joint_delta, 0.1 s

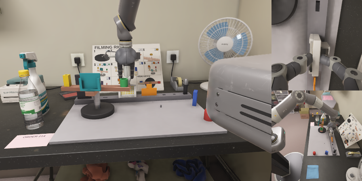R joints -19 59 -24 71 9 61 -6, 753 50 97, 5 -2 -100, 94 -34 6, 9, tips 0 -19 174, 30 114 166, 0 14 175, -30 114 166. Torso joints 752. Camera -33 357 330, 87 -39 -30, -42 -91 -2

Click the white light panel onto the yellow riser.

R500500500500500500500491t500513495i500492505m500481492r500492505
